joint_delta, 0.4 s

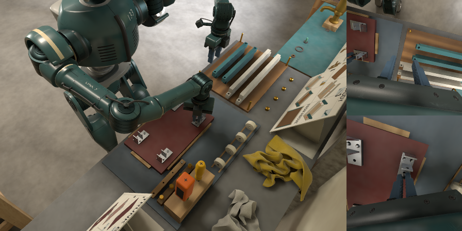R joints 81 -3 -98 78 -98 81 -38, 420 97 68, 1 1 -100, 87 50 1, 8. L joints 98 82 -93 131 95 -93 50, 324 314 195, 0 -2 -100, -1 100 -2, 40. Torso joints 400. Base. Camera 754 -457 963, -37 45 -81, 75 66 2

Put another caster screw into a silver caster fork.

R487497491491491489497492 B500500500
